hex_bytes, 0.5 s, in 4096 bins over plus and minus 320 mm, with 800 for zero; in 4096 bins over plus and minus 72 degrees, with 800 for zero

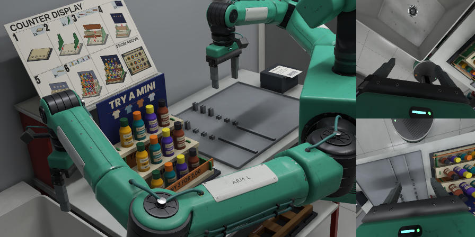R 94 657 1493, 1 100 1, -72 1 -69, 80. L -283 679 979, 0 100 0, 32 0 95, 110. Base. Camera 939, -4 46 89, 100 8 0

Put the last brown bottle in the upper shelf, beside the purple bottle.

done
